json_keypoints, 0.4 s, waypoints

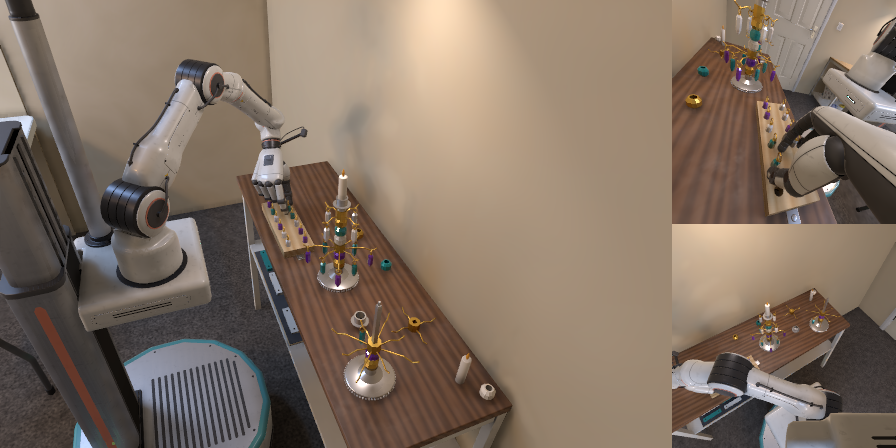R 490 299 51, 19 -16 -97, -50 -87 4, 12, tips 30 45 177, 30 101 178, 8 57 91, -14 54 84, -30 54 77. Base. Camera 170 -952 945, 30 74 -60, 93 -36 3
{"arm": {"points": [467.4, 317.6, 167.2, 498.0, 312.7, 50.2, 482.0, 285.0, 51.6], "thumb": [29.5, 45.5, 176.9], "index": [29.8, 100.6, 177.7], "middle": [8.0, 57.1, 90.9], "ring": [-13.9, 53.7, 83.9], "little": [-30.1, 53.8, 77.1]}, "base": [0.0, 0.0, 0.000]}

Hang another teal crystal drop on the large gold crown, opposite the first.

{"arm": {"points": [467.4, 317.6, 167.2, 495.1, 307.7, 50.4, 484.8, 289.9, 51.2], "thumb": [29.5, 51.4, 176.9], "index": [29.8, 83.3, 177.9], "middle": [7.2, 56.8, 91.2], "ring": [-14.2, 53.7, 83.2], "little": [-29.4, 54.1, 77.8]}, "base": [-0.1, 0.0, 0.000]}
